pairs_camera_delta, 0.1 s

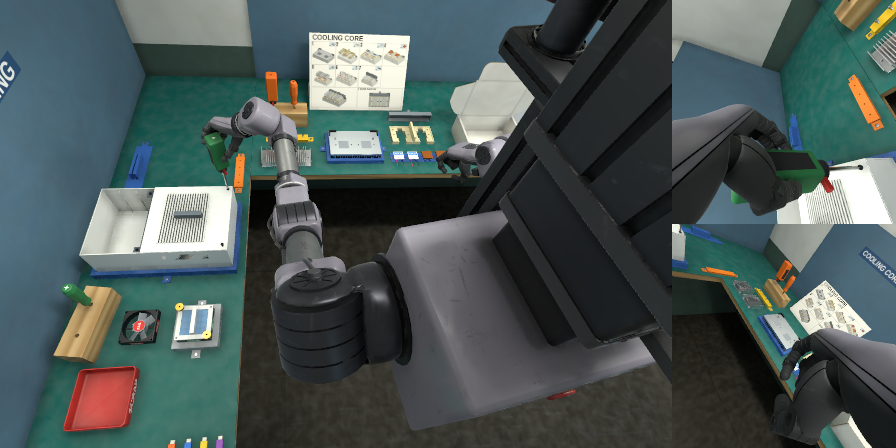R 336 -144 1061, -8 54 84, -56 -72 41, 8, tips 16 30 109, 22 63 110, 5 44 74, -11 40 66, -27 38 59. L -327 -205 1019, -52 67 53, 50 74 -45, 35, tips 15 -22 124, 23 -73 126, 5 -72 125, -13 -72 121, -32 -68 109. Base. Camera 1067, 8 -54 -84

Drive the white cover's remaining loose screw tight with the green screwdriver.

R: position x=+0 y=+0 z=+0 grip=-1 thumb thumb_x=+0 thumb_y=+0 thumb_z=+0 index index_x=+0 index_y=-1 index_z=+0 middle middle_x=+0 middle_y=+0 middle_z=+0 ring ring_x=+0 ring_y=+0 ring_z=+0 little little_x=+0 little_y=+0 little_z=+0 | L: position x=+0 y=-3 z=-3 rotation rx=+0.5 ry=-1.9 rz=-2.7 grip=-15 thumb thumb_x=+7 thumb_y=-52 thumb_z=-26 index index_x=-3 index_y=+32 index_z=-12 middle middle_x=+0 middle_y=+18 middle_z=-7 ring ring_x=+1 ring_y=+7 ring_z=-2 little little_x=+0 little_y=+2 little_z=+0 | base forward=+0 left=+0 turn_left=+0.0
